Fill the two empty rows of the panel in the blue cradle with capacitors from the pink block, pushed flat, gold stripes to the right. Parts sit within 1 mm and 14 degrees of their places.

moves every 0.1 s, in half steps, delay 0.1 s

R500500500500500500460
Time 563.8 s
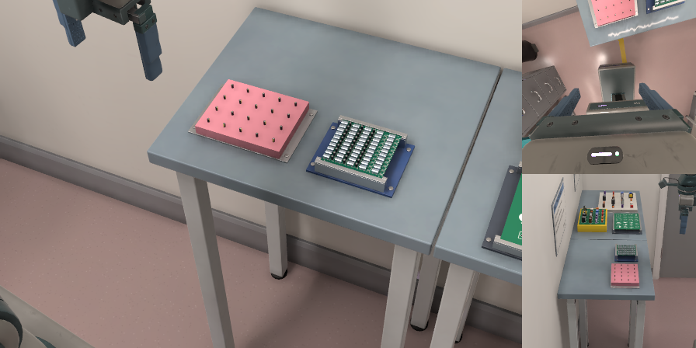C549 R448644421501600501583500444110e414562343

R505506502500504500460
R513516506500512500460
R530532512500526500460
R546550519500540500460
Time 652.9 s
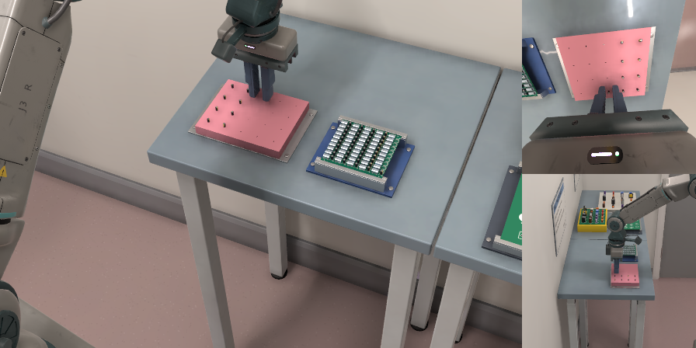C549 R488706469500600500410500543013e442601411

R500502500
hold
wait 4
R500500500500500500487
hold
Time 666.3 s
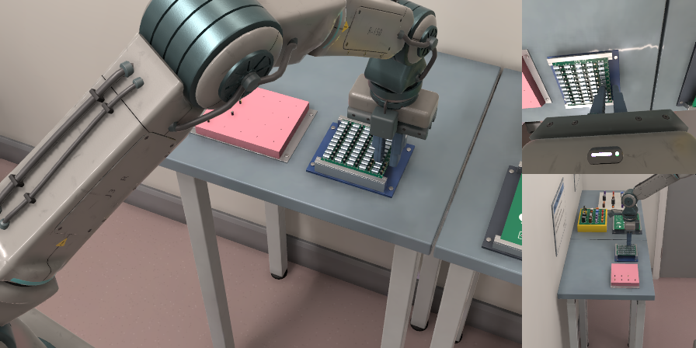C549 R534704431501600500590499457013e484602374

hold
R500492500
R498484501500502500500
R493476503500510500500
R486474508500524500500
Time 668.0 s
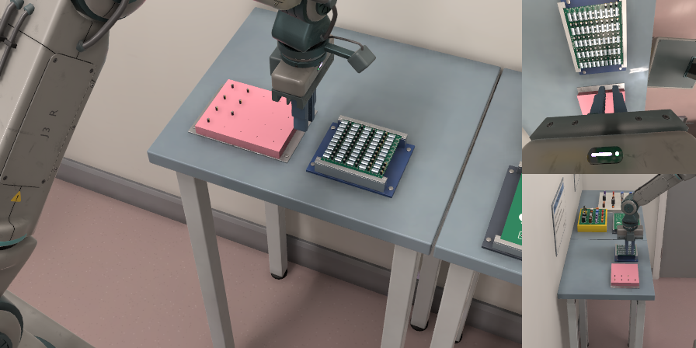C549 R503698446500600499449499414013e457590391

R435500531500602500500
R437502530500602500500
R436502533500602500500
R437502530502600499500
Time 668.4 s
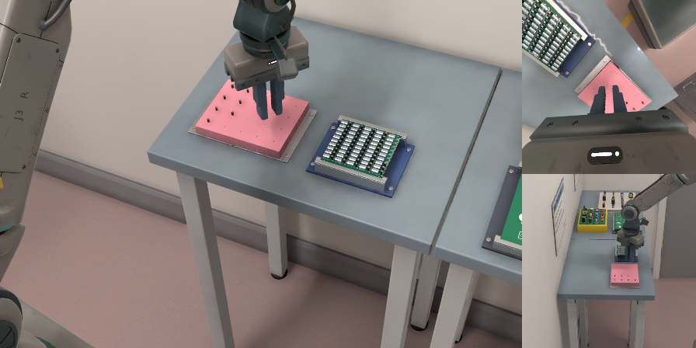C549 R490699452500600500405500468013e446589398

R443506526500588500500
R453514522500574500500
R468526517500552500500
R480534510499534498500
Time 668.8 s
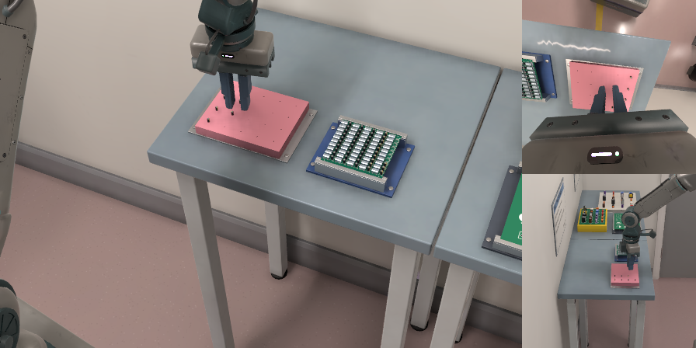C549 R479700458500600501404500528013e435589403

R491534504e487518522
R496526501500506500500e489516517
R500514500
hold
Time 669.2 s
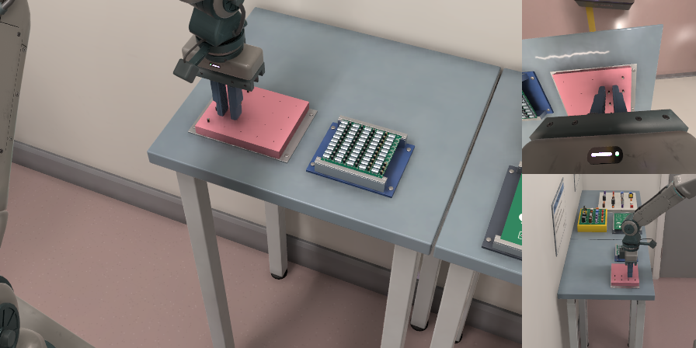C549 R476706459500600500410500543013e432593407

hold
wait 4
R502500499500500500487
hold
R500500500
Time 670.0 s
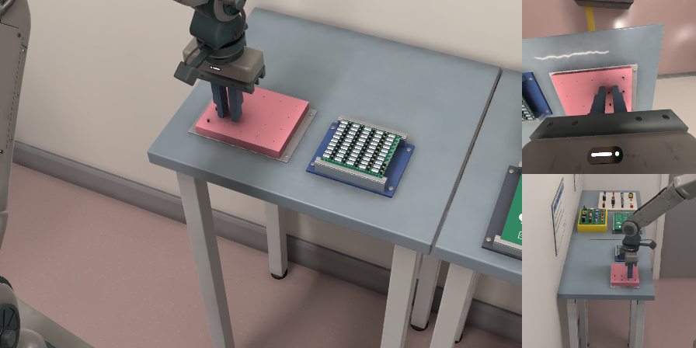C549 R476707459500600501410500543004e432593407

hold
R500494500
R500484500
R500474500
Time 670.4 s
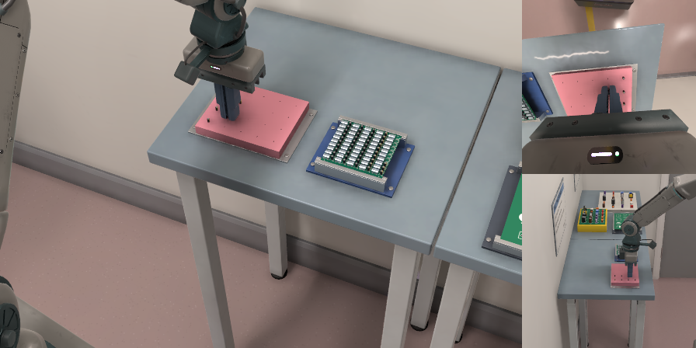C549 R476707459500600500410500543003e432593407

R500470500
R504468499500494500500
R511468496500482500500
R524472491500464500500
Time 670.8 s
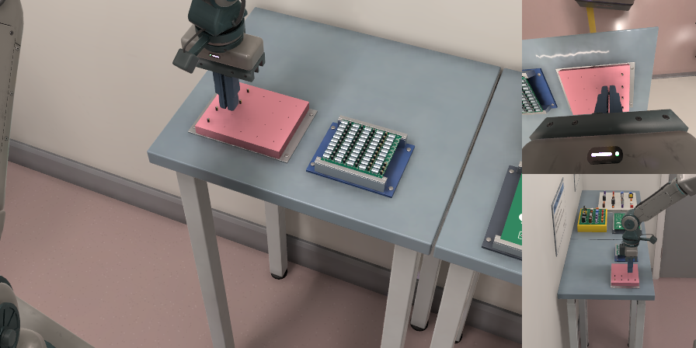C549 R477700459500600501409500541003e431591405

R537480484500444500500
R549488477501426502500
R558494474501410502500
R564496471501402502500
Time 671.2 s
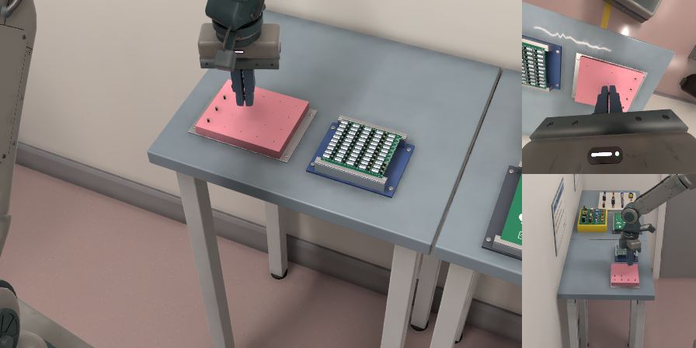C549 R483697456500600501400500508003e436588401

R566498471502398499500
R566498471502398499500
R566500471500398500500
R566500471500398500500
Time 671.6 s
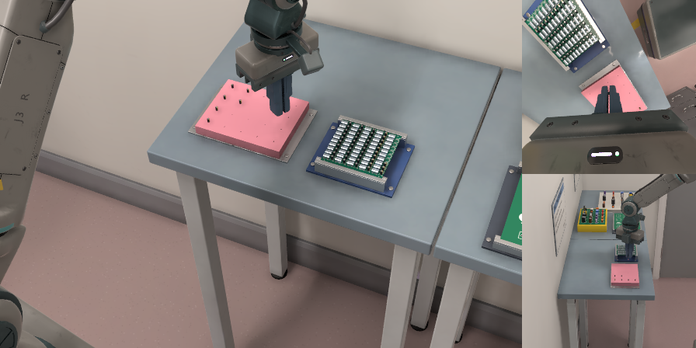C549 R498696450500600501423501436003e448588396

R566502471500398500500
R565500469500398500500
R566500471500398500500
R566500471500398500500
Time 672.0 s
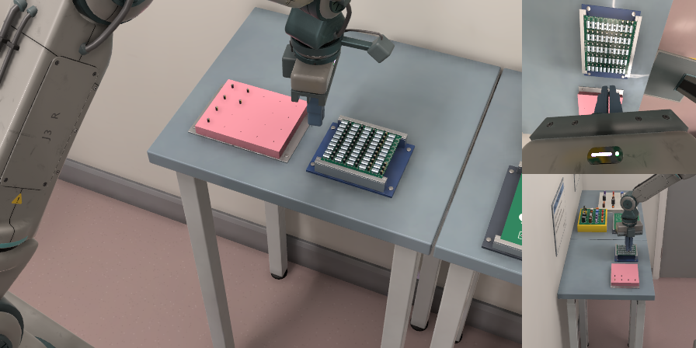C549 R509696444500600500474500403003e460590390

R566500471500398500500
R566502471500398500500
R566502471502398499500
R560504471502406499500
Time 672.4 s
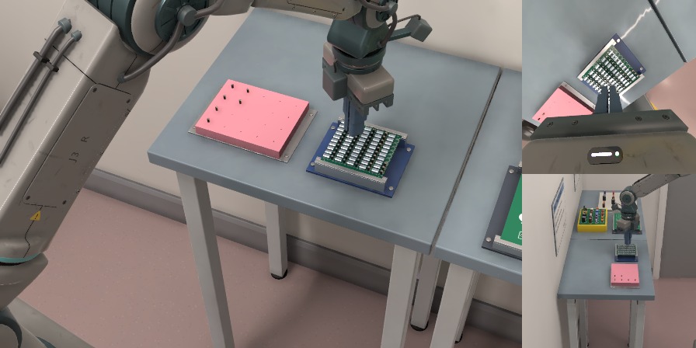C549 R523696439500600500543500410003e470594383

R553504476500418500500e547522465
R540508483499436498500e538522475
R528516489500456500500e527520486
R513520495500476500500
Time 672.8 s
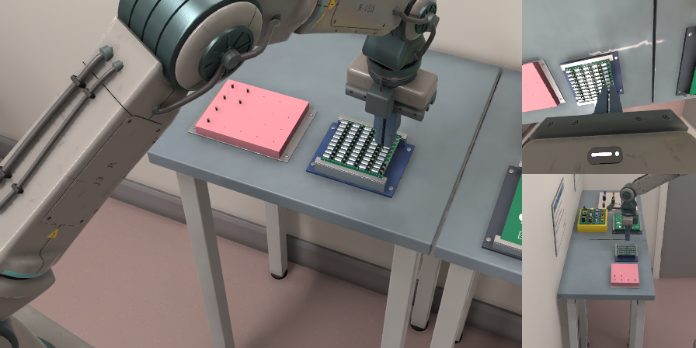C549 R533697434501600500585500448003e480598377

R504522499500490500500
R502518499
R499514498
R500508500
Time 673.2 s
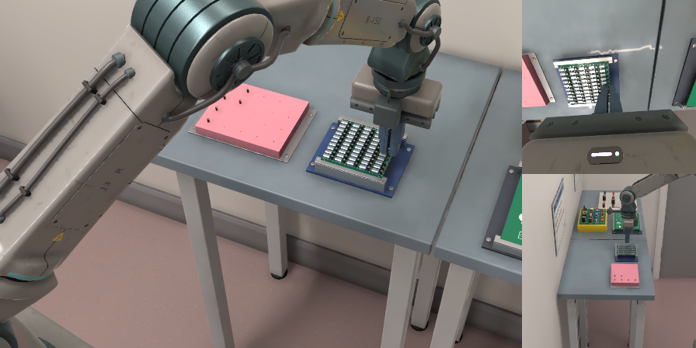C549 R535702433501600500591499458003e482601377

hold
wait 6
R498502501
hold
hold
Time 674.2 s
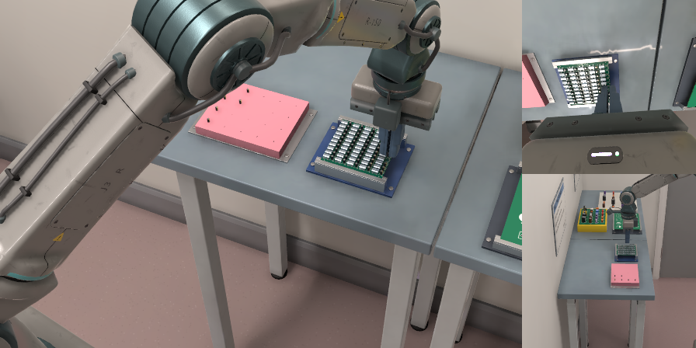C549 R535702433501600500591499458003e482601377

hold
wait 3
R500504500
R500508500
R500512500
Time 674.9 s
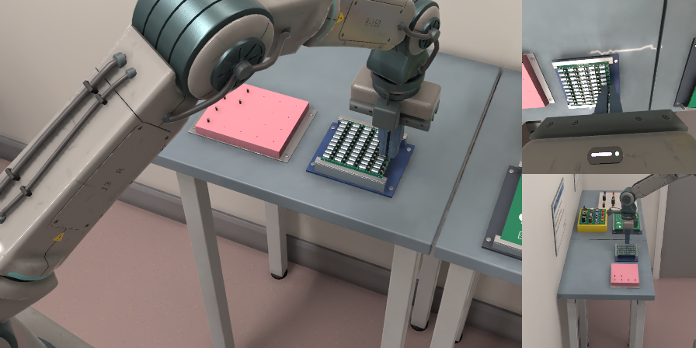C549 R535703433501600500591499457003e482601377

R500510500
hold
hold
R499502498
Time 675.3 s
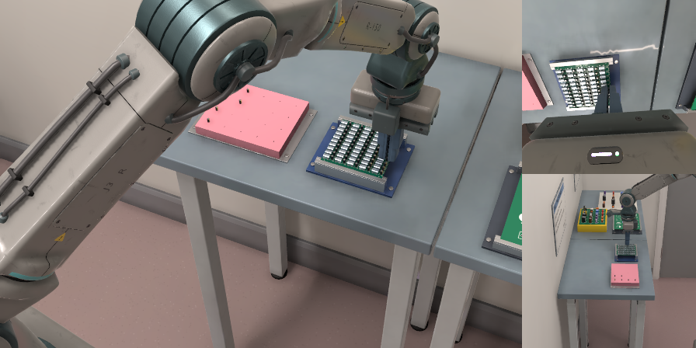C549 R535704433501600500590499457003e483602377

hold
R500500500
R500498500500500500510
hold
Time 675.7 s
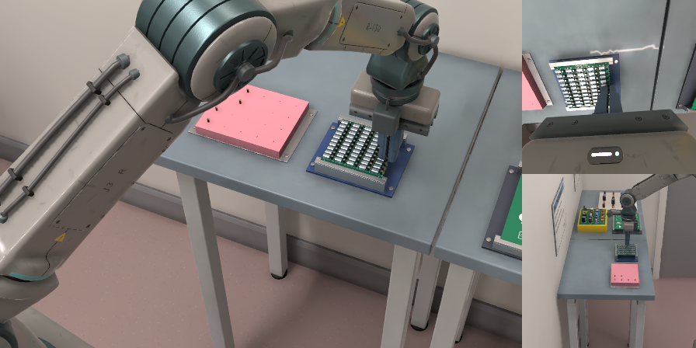C549 R535704433501600500590499457008e483602377

hold
hold
R500496500
R500488500
R493480505
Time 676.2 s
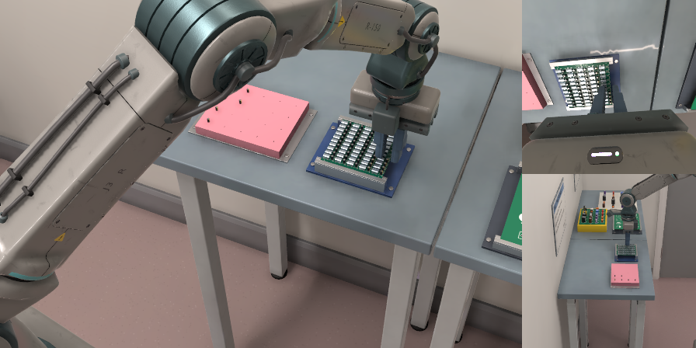C549 R535704433501600500591499457013e482602377

R483474511
R462476525
R438484541
R417492557
